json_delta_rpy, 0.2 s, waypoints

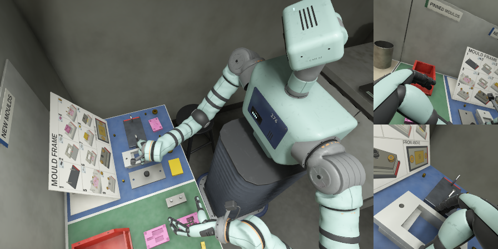R 528 -169 834, 24 0 -97, 2 -100 1, 79, tips 13 -6 104, 18 84 105, 3 85 105. L 438 166 1028, 21 -87 -44, -94 -30 15, 81, tips 13 10 103, 18 -89 104, 3 -89 105. Base. Camera 512 307 1682, -23 -54 -81, -94 34 4

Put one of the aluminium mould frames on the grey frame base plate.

{"right": {"position": {"x": 0.8, "y": -0.1, "z": -4.5}, "rotation": {"roll": 0.2, "pitch": -0.1, "yaw": 0.0}, "grip": 0.86, "thumb": {"thumb_x": 0.0, "thumb_y": 6.0, "thumb_z": 0.0}, "index": {"index_x": 0.0, "index_y": -5.0, "index_z": 0.0}, "middle": {"middle_x": 0.0, "middle_y": -5.0, "middle_z": 0.0}}, "left": {"position": {"x": 0.0, "y": -0.2, "z": 0.0}}, "base": {"forward": 0.1, "left": 0.1, "turn_left": 0.0}}
